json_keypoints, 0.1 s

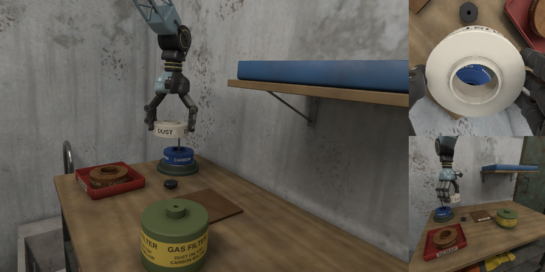R 796 130 202, -2 -1 -100, -74 67 1, 114, tips 0 -71 176, 30 60 178, 0 66 178, -30 60 178. Camera 360 -614 379, 60 76 -24, 79 -61 6
{"arm": {"points": [798.4, 130.2, 322.5, 846.0, 84.5, 201.9, 747.0, 174.6, 203.0], "thumb": [0.0, -71.5, 176.0], "index": [30.3, 59.8, 178.4], "middle": [0.0, 65.7, 177.9], "ring": [-30.3, 60.0, 178.4]}}

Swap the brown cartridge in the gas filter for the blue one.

{"arm": {"points": [842.3, 168.2, 318.3, 885.3, 127.9, 198.1, 797.6, 207.6, 198.4], "thumb": [0.0, -61.7, 177.0], "index": [30.3, 55.4, 178.6], "middle": [0.0, 55.7, 177.9], "ring": [-30.3, 56.5, 178.5]}}
